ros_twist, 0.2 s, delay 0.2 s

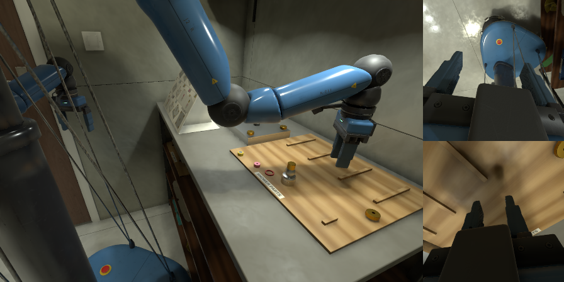R 271 -660 84, 0 0 -100, -99 -11 0, 38. L 243 260 46, 0 0 -100, 25 -97 0, 94. Base. Camera -293 -485 377, 84 29 -46, 33 -94 1

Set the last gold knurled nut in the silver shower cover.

right_twist: {linear: {x: -0.206, y: -0.112, z: -0.002}, angular: {x: -0.02, y: 0.01, z: 1.10}}
right_gripper: {position: 0.038}
left_twist: {linear: {x: 0.000, y: 0.000, z: 0.000}, angular: {x: 0.00, y: 0.00, z: 0.00}}
left_gripper: {position: 0.094}
cmd_vel: {linear: {x: 0.000, y: 0.000}, angular: {z: 0.00}}
